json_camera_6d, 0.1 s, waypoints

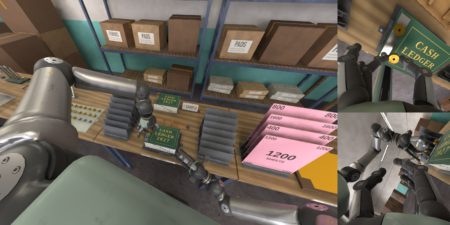R 57 215 563, -76 -65 3, -12 18 98, 32, tips 0 -27 146, 23 9 146, 0 23 147, -23 23 147. L -117 118 723, 0 66 75, 98 -15 13, 19, tips 0 20 144, 23 -77 145, 0 -17 146, -23 -79 145. Base. Camera 756, 0 -66 -75
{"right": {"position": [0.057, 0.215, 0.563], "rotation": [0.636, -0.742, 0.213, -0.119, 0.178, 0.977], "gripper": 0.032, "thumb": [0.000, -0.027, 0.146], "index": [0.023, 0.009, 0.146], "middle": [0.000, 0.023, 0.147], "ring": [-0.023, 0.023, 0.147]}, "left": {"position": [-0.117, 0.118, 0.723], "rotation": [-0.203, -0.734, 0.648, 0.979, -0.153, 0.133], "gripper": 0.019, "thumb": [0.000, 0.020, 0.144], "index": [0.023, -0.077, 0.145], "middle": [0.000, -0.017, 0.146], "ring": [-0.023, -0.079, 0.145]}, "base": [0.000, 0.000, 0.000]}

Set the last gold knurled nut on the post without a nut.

{"right": {"position": [0.057, 0.215, 0.563], "rotation": [0.637, -0.741, 0.213, -0.119, 0.178, 0.977], "gripper": 0.032, "thumb": [0.000, -0.027, 0.146], "index": [0.023, 0.009, 0.146], "middle": [0.000, 0.023, 0.146], "ring": [-0.023, 0.023, 0.147]}, "left": {"position": [-0.138, 0.133, 0.717], "rotation": [-0.203, -0.730, 0.652, 0.979, -0.152, 0.135], "gripper": 0.004, "thumb": [0.000, 0.009, 0.140], "index": [0.023, -0.077, 0.145], "middle": [0.000, 0.001, 0.139], "ring": [-0.023, -0.079, 0.145]}, "base": [0.000, 0.000, 0.000]}
